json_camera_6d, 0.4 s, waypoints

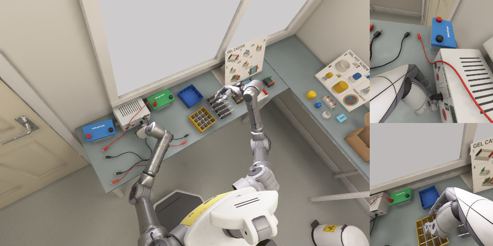R 196 -142 1229, -71 61 36, -20 -66 72, 10, tips 15 32 134, 16 69 135, 7 47 80, -11 43 72. L -272 13 1284, -12 -42 90, 75 -63 -20, 10, tips 15 -32 134, 16 -69 135, 7 -47 75, -11 -43 70. Base. Camera 2029, 18 -41 -89
{"right": {"position": [0.196, -0.142, 1.229], "rotation": [-0.672, -0.438, -0.597, -0.205, -0.665, 0.718], "gripper": 0.010, "thumb": [0.015, 0.032, 0.134], "index": [0.016, 0.069, 0.135], "middle": [0.007, 0.047, 0.080], "ring": [-0.011, 0.043, 0.072]}, "left": {"position": [-0.272, 0.013, 1.284], "rotation": [-0.651, -0.652, -0.389, 0.750, -0.632, -0.195], "gripper": 0.010, "thumb": [0.015, -0.032, 0.134], "index": [0.016, -0.069, 0.135], "middle": [0.007, -0.047, 0.075], "ring": [-0.011, -0.043, 0.070]}, "base": [0.000, 0.000, 0.000]}

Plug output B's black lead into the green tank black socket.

{"right": {"position": [0.055, -0.064, 1.208], "rotation": [-0.664, -0.408, -0.627, -0.167, -0.736, 0.656], "gripper": 0.010, "thumb": [0.015, 0.032, 0.134], "index": [0.016, 0.069, 0.135], "middle": [0.007, 0.047, 0.081], "ring": [-0.011, 0.043, 0.072]}, "left": {"position": [-0.325, 0.071, 1.162], "rotation": [-0.488, -0.813, -0.319, 0.872, -0.432, -0.231], "gripper": 0.010, "thumb": [0.016, -0.032, 0.134], "index": [0.016, -0.068, 0.135], "middle": [0.007, -0.047, 0.079], "ring": [-0.011, -0.043, 0.071]}, "base": [0.000, 0.000, 0.000]}
